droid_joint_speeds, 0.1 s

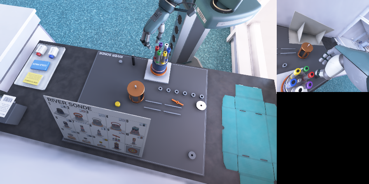R joints 72 6 125 12 7, 230 -452 267, 7 2 -100, 23 -97 0, 30, tips 15 24 125, 24 69 125, 7 69 126. Torso joints 612. Base. Camera 621 -610 732, -35 7 -93, 25 97 -2

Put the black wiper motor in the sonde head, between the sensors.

[0.26, 0.29, 0.01, -0.38, 0.37, 0.65, 0.000, 0.000, 0.000, 0.000, 0.000, 0.000, 0.000, 0.000, 0.000, 0.000, 0.000, 0.000, 0.00]
